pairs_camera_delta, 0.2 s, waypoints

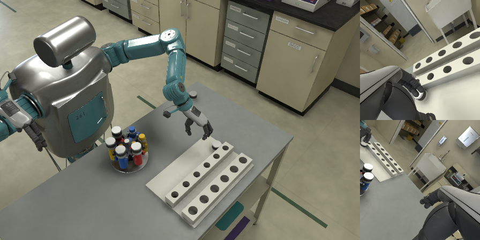R -467 53 931, -1 71 70, 82 40 -41, 96, tips 15 -12 123, 21 106 124, 4 106 125. L 71 61 1236, -1 71 70, -95 -23 22, 47, tips 16 -16 124, 21 -78 125, 4 -78 125. Base. Camera 1016, 1 -71 -70

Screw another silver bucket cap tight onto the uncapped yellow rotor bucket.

R: position x=+0 y=+0 z=+0 thumb thumb_x=+0 thumb_y=+0 thumb_z=+0 index index_x=+0 index_y=+0 index_z=+0 | L: position x=+39 y=+9 z=+11 rotation rx=+0.6 ry=-17.2 rz=-17.8 thumb thumb_x=+0 thumb_y=+0 thumb_z=+0 index index_x=+0 index_y=+0 index_z=+0 middle middle_x=+0 middle_y=+0 middle_z=+0 | base forward=+0 left=+0 turn_left=+0.0
